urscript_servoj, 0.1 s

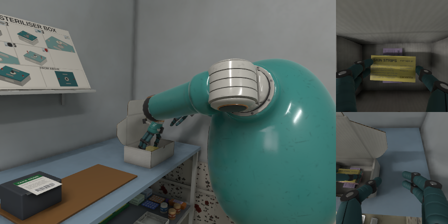R joints 27 34 10 118 -142 96 -83, 514 -334 162, 64 11 -76, 17 -99 0, 44, tips 0 -31 145, 12 30 147, -12 30 147. L joints 85 0 -65 51 -128 83 -22, 533 -127 60, 30 5 -95, 2 -100 -4, 94, tips 0 60 145, 12 -49 147, -12 -55 146. Torso joints 483. Base. Camera -129 742 398, 54 -83 -14, -84 -55 5
servoj([0.4764, 0.6011, 0.1828, 2.0569, -2.4826, 1.6790, -1.4502]) # right
rq_move(167) # right
set_thumb([0.000, -0.031, 0.145]) # right
set_index([0.012, 0.030, 0.147]) # right
set_middle([-0.012, 0.030, 0.147]) # right
servoj([1.4861, -0.0077, -1.1429, 0.8987, -2.2339, 1.4570, -0.3779]) # left
rq_move(64) # left
set_thumb([0.000, 0.060, 0.145]) # left
set_index([0.012, -0.049, 0.147]) # left
set_middle([-0.012, -0.055, 0.146]) # left
set_torso([0.483])
set_base([0.000, 0.000, 0.0000])

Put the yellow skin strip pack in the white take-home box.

rq_move(165) # right
set_thumb([0.000, -0.031, 0.146]) # right
servoj([1.4901, 0.0012, -1.1066, 0.9245, -2.2456, 1.4920, -0.3821]) # left
rq_move(50) # left
set_thumb([0.000, 0.064, 0.145]) # left
set_index([0.012, -0.054, 0.147]) # left
set_middle([-0.012, -0.059, 0.146]) # left
